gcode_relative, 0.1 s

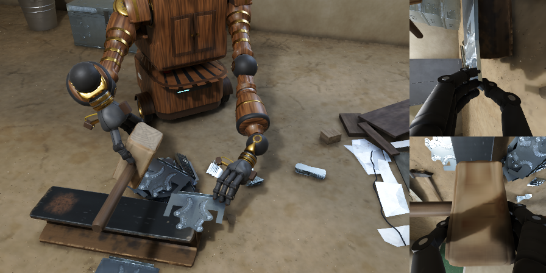R 692 -411 363, 32 37 -87, -83 56 -7, 90, tips 0 -52 145, 23 56 147, 0 56 147, -23 56 148. L 763 -178 134, 48 -81 -34, -17 29 -94, 0, tips 0 12 146, 23 -4 144, 0 -3 144, -23 -2 144. Camera 1569 -591 1004, -75 33 -57, 42 91 -2

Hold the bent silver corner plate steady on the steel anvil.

T1 G91 G1 X-13.9 Y-17.9 Z-9.8 A-1.1 B0.6 C0.6 S75.0
